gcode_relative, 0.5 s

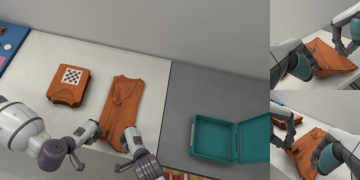R 543 -339 79, 10 31 -95, 98 13 15, 0, tips 20 44 151, 30 56 151, 7 57 151. L 543 -220 80, 15 -26 -96, -95 23 -21, 0, tips 21 -51 152, 30 -64 153, 6 -66 154. Base. Camera 311 -360 986, 48 1 -88, 15 -99 7

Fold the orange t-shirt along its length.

T1 G91 G1 X0.0 Y0.0 Z0.0 A0.0 B0.0 C0.0 S9.3
T1 M100 (thumb) -1.4 -11.6 5.6
T1 M100 (index) 1.2 19.6 5.6
T1 M100 (middle) 0.0 13.6 2.5
T2 G91 G1 X0.0 Y0.0 Z0.0 A0.0 B0.0 C0.0 S0.5
T2 M100 (index) -0.7 0.4 -1.1
